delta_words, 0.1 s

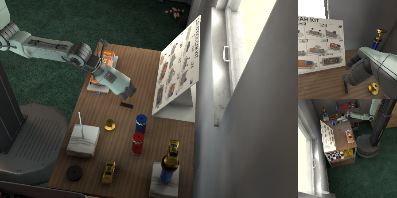R -1 955 832, 36 88 32, 74 -6 -67, 7, tips 19 38 149, 21 75 150, 8 52 89, -13 49 79. Camera 1850, 7 77 63, 100 -9 0

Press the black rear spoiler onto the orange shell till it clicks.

R right 0 tipaway 0 open 4t500493501i500509502m500500507r500500500
